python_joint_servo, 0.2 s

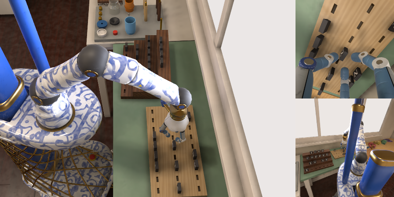R joints 3 38 18 95 -14 50 -1, 544 89 107, -1 0 -100, 93 37 -1, 30, tips 0 -23 147, 20 12 146, -19 11 146. Torso joints 518. Base. Camera 638 -535 1218, -19 55 -81, 94 33 1
arm.servo_j([0.055, 0.659, 0.321, 1.666, -0.249, 0.867, -0.016])
arm.gripper.move(0.030)
arm.move_thumb(0.000, -0.023, 0.147)
arm.move_index(0.020, 0.012, 0.146)
arm.move_middle(-0.019, 0.011, 0.146)
torso.move(0.518)
base.move(0.000, 0.000, 0.000)

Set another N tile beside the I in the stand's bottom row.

arm.servo_j([0.058, 0.717, 0.305, 1.630, -0.266, 0.838, -0.027])
arm.gripper.move(0.029)
arm.move_thumb(0.000, -0.024, 0.147)
arm.move_middle(-0.020, 0.011, 0.146)
